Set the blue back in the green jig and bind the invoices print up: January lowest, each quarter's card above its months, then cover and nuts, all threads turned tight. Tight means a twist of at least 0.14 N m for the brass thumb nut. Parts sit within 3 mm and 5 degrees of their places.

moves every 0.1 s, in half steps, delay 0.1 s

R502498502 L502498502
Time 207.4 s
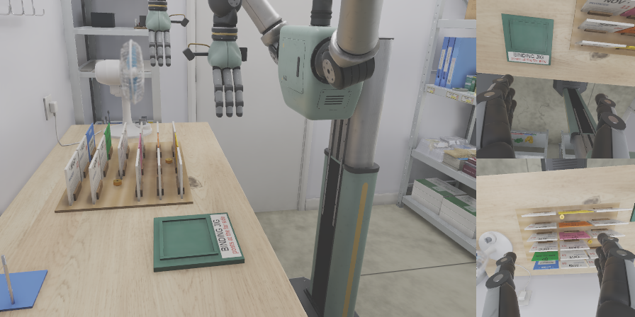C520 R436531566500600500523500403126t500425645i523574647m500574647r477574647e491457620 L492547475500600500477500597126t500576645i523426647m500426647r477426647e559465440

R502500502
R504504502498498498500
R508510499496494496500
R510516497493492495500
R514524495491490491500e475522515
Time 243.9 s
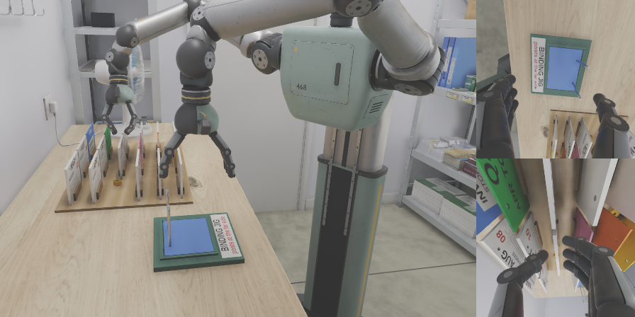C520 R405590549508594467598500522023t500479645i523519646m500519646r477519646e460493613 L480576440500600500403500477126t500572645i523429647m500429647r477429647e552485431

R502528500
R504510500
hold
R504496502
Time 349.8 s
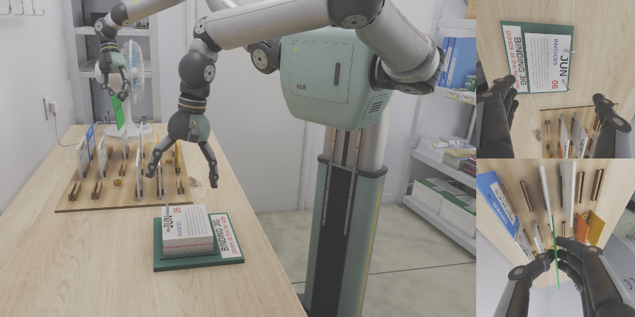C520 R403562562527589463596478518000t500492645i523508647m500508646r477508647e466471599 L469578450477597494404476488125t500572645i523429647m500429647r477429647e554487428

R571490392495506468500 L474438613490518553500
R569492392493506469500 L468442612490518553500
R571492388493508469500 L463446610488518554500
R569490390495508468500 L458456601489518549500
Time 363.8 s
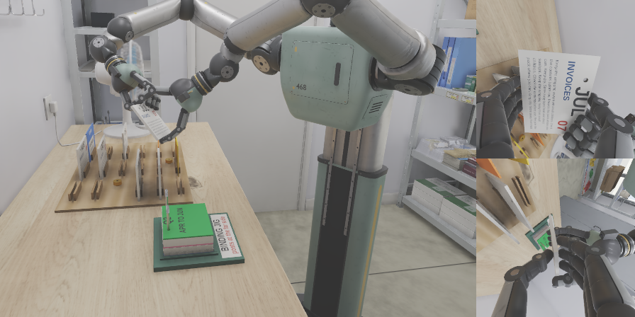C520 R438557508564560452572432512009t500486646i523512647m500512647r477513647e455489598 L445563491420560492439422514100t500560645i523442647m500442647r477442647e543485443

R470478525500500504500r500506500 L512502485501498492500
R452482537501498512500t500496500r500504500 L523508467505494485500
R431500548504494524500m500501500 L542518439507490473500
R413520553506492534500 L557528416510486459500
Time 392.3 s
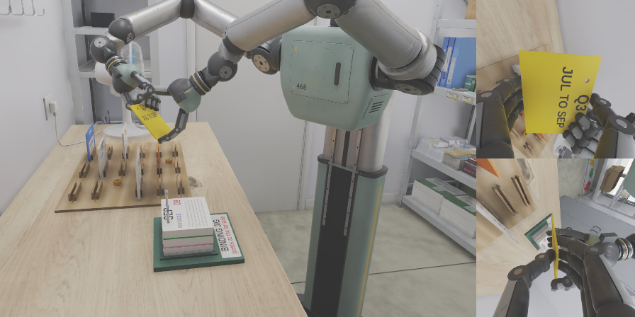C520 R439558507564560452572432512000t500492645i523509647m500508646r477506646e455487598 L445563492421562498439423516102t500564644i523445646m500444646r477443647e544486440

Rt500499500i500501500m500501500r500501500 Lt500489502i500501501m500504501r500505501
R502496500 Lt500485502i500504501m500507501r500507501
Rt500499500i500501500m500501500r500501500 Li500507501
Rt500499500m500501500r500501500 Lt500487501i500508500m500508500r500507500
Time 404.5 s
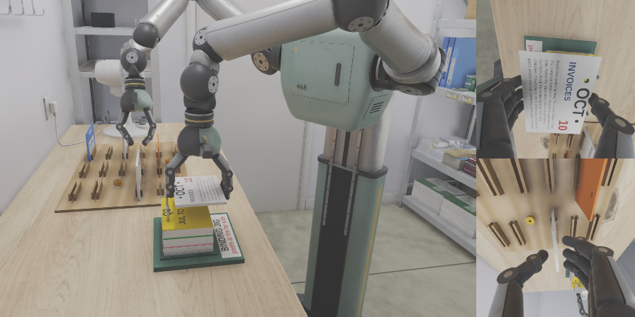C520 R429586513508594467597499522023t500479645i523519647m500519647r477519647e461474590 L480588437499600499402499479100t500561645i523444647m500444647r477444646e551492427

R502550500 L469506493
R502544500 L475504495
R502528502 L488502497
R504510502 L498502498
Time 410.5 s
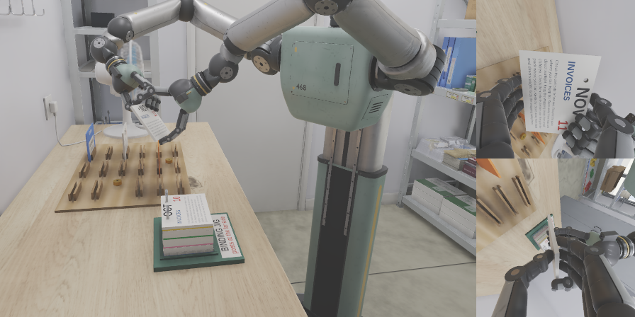C520 R439558507564560452573432512001t500489644i523508646m500508647r477508646e454490599 L445563491420560495440422515103t500563645i523442646m500442646r477443646e544484443

Lt500499500i500501500m500501500r500501500
Lt500494502i500502501m500503501r500503501
Lt500489502i500504501m500505501r500505501
Lt500488502i500506501m500506501r500506501
Lt500487501i500508501m500508501r500508501
Rt500505498i500497499m500497499r500497499 Lr500509501
R502496502t500499500i500499500m500499500r500499500
Ri500501500m500501500r500501500
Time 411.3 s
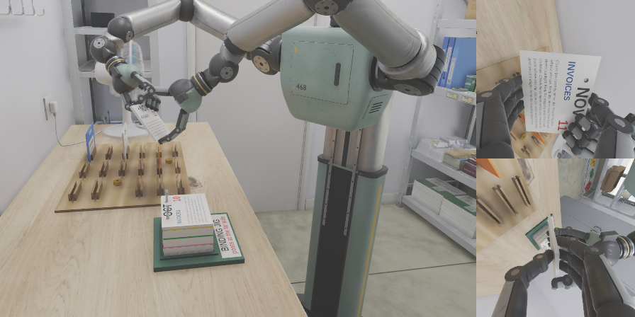C520 R439558507564560452573432512002t500489644i523509646m500509647r477509647e454490599 L445563491420560495440422515101t500561645i523443647m500443647r477443646e544484443

hold
Rt500499500i500501500m500501500r500501500
Ri500502500m500502500r500502500
R500492504t500495500i500505500m500505500r500505500
R493484509t500491500i500509500m500509500r500509500
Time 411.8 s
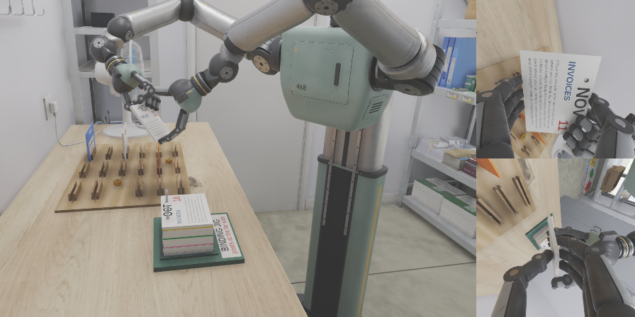C520 R439558507564560452573432512006t500487645i523511647m500511647r477510647e454490599 L445563491420560495440422515101t500561645i523443647m500443647r477443647e544484443

R482480522500500502500t500492500 L509500493502498496500
R472476541501498506500t500495500 L518504478503496490500
R463484564503496514500 L533512454504492479500e518494478
R457504587504494522500 L551524426508488465500e527492467
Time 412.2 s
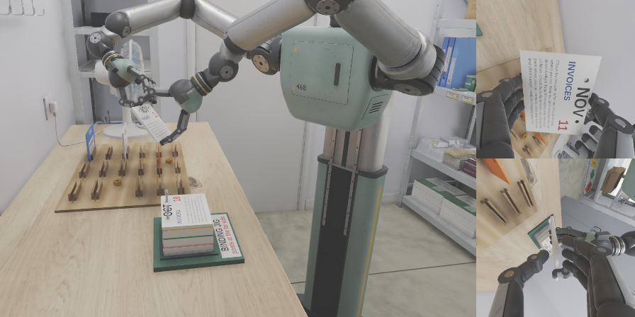C520 R433554514562562452575435512022t500480645i523519647m500519647r477518647e457484599 L447565488424565494435425513101t500561645i523443647m500443647r477443647e546484440

R453520604505494530500 L562530405509484455500
R451528612506494534500 L568534398511482449500
R452532616506492536500 L570536396510482447500
R452536616508492535500 L568536396511482449500
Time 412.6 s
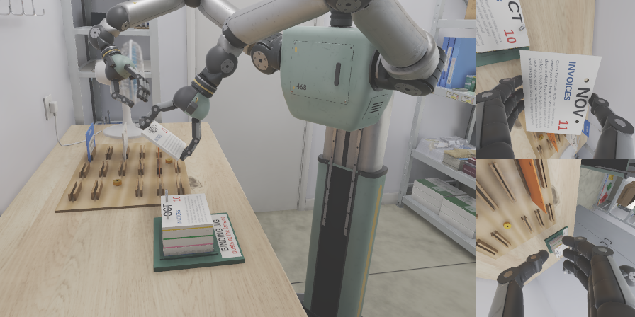C520 R421559536549575456586452514022t500479645i523519647m500519647r477519647e464476600 L461572468451587492413451499100t500561645i523443647m500443647r477444647e553484431

R450538618508492535500 L567538392510482447500
R452536618508492535500 L567542392510482447500
R452540616508492535500 L559542407509484455500
R452548616508492535500 L545540431506488465500e479522508
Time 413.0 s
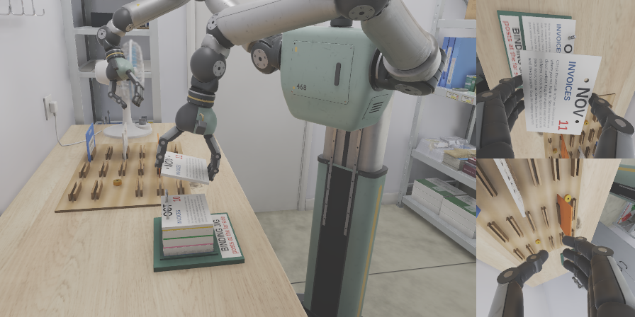C520 R409567562530587462595475517022t500479645i523519647m500519647r477519647e467473603 L476581446488599497402487483100t500561645i523443647m500443647r477444647e553488428

R455556611506494534500 L532532456504494477500e477518512
R462560597505494530500 L514514482501498490500e487510509
R474552575504496522500 L508504495
R486532542503498514500
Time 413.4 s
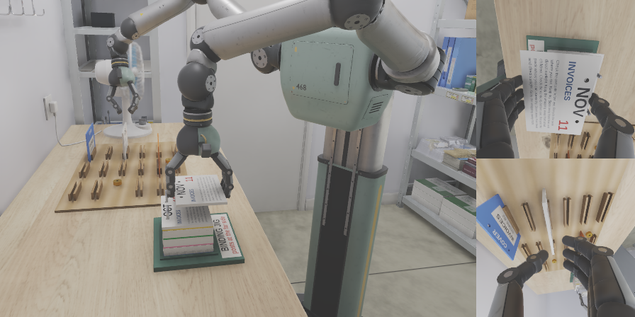C520 R398580584511593466598496522022t500479645i523519647m500519647r477519647e467478609 L481587438502600500402502479101t500561645i523443647m500443647r477444647e551490429

R497514514
R502502502
hold
R504498500
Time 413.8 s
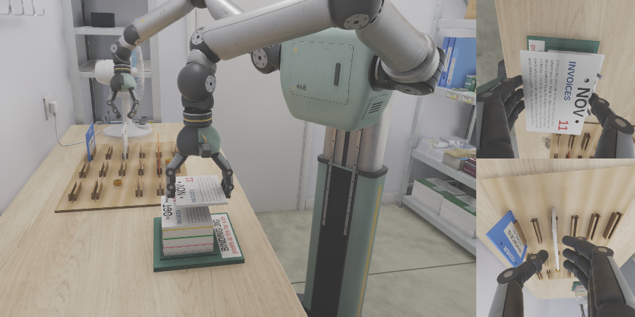C520 R397583588508594467597500522022t500479645i523519647m500519647r477519647e467478610 L482587438502600500402502479101t500561645i523443647m500443647r477444647e551490429

L502498502
hold
R504498500 L502498500
R504508500 L496500498
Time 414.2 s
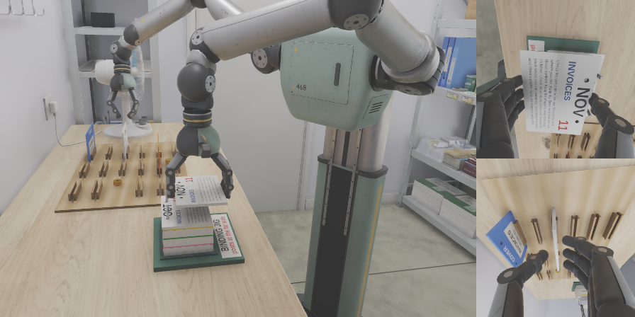C520 R397584588508594467598500522022t500479645i523519647m500519647r477519647e467479610 L481587438502600500402502479101t500561645i523443647m500443647r477444647e551491429

R504520500 L487500495
R504538500 L477502494
R502550502 L469502493502500498500
R504544502 L476502497
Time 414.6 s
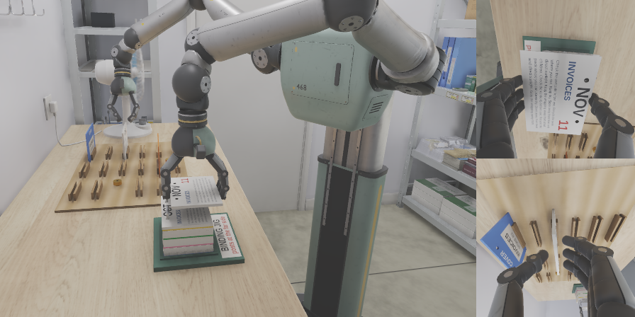C520 R397590587508594467597500522022t500479645i523519647m500519647r477519647e464483610 L477588437502600500402502479101t500561645i523443647m500443647r477444647e546493433

R504528502500500502500 L488500497
R506510499 L500504498
L504506500
L506508499
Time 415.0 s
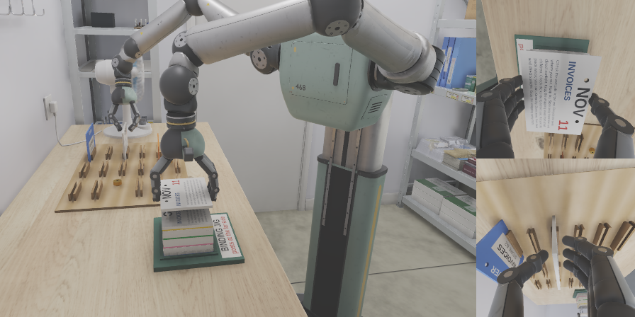C520 R397596588507594467597500522022t500479645i523519647m500519647r477519647e463485611 L474589436503600500402503479101t500561645i523443647m500443647r477444647e545494434

L504508500
hold
hold
hold
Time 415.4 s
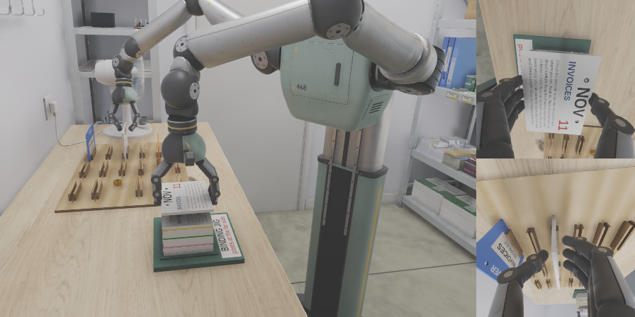C520 R397596588507594467597500522022t500479645i523519647m500519647r477519647e463485611 L474591436503600501402503479101t500561645i523443647m500443647r477444647e544495434

hold
L504498500
hold
Rt500502500i500498500m500497500r500497500 L502502502
Rt500505500i500495500m500494500r500494500 L502514502
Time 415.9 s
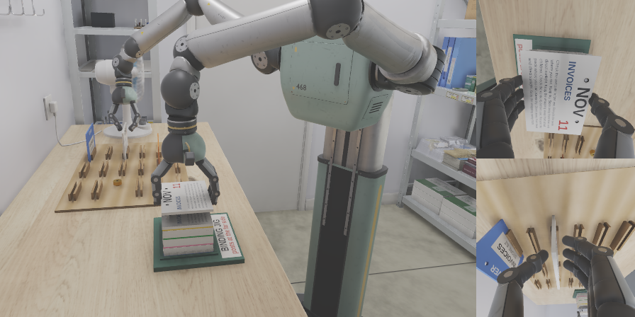C520 R397596588507594467597500522022t500479645i523519647m500519647r477519647e463485611 L474591436503600500402503479101t500561645i523443647m500443647r477444647e544495434

Ri500495500 L504528502
Rt500505500i500494500m500494500r500494500 L504524500
Rt500505500i500494500m500494500r500494500 L504512500
Rt500505500i500494500m500494500r500494500
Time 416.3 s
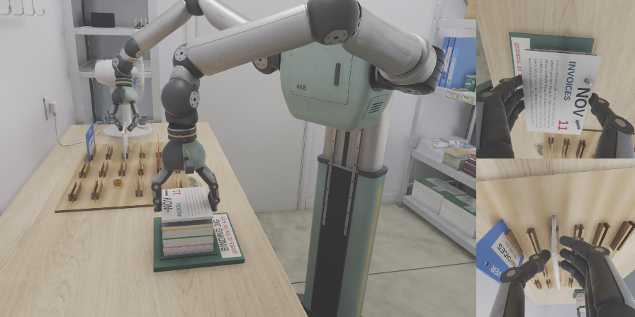C520 R397596588507594467597500522011t500484645i523514647m500513647r477513647e463485611 L474596436503600500402503479100t500561645i523443647m500443647r477444647e543498433

Rt500505500i500494499m500494499r500494499
Rt500505500i500494499m500494499r500494499
Rt500501500i500497500m500498500r500498500
Rt500504498i500499499m500497499r500498499
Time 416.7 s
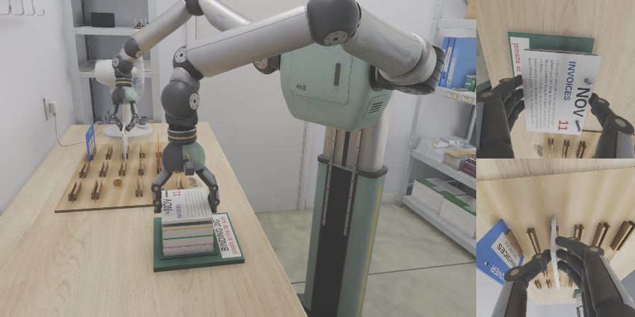C520 R397596588507594467597500522003t500488645i523508646m500508647r477507647e463485611 L474596436503600500402503479100t500561645i523443647m500443647r477444647e543498433

Rt500509496i500497498m500496498r500496498
Rt500512494i500496497m500494497r500495497
Rt500511495i500495498
R504494500m500494497r500494498 Lt500490501i500505500m500505500r500506500
R504476500 Lt500497500i500502500m500502500r500502500
R504450500 Lt500501500i500499500m500499500r500499500
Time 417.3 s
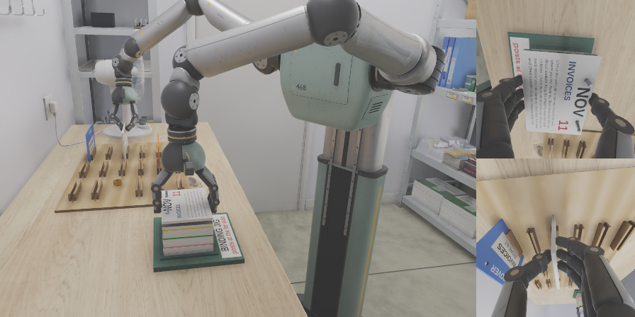C520 R397594588507594467597500522002t500488645i523508646m500508647r477507647e464484611 L474596436503600500402503479101t500562645i523443647m500443647r477443646e544498433

R504412500
R508386499 Lt500501500i500499500m500499500r500499500
R520382502 L504488502i500499500m500499500r500499500
R532400503500500498500 L503472508498500504500t500503500i500497500m500497500r500497500
